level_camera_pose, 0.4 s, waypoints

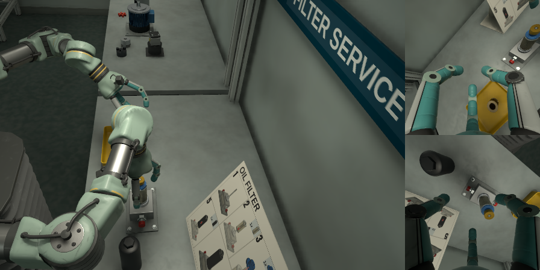R -113 731 548, 0 100 0, -16 0 99, 95, tips 0 -56 147, 48 28 146, -48 28 147. L -145 680 821, 72 67 -17, -23 0 -97, 40, tips 0 28 147, 25 -14 147, -24 -14 146. Base. Camera 931, 7 68 73, 100 -10 0
R472683387500600500484500599095t500500500i500500500m500500500 L464670455572567483477500403040t500500500i500500500m500500500 B500500500

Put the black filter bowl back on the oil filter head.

R471683369499600500412499547095t500501500 L464670455572567483477500403041i501500500
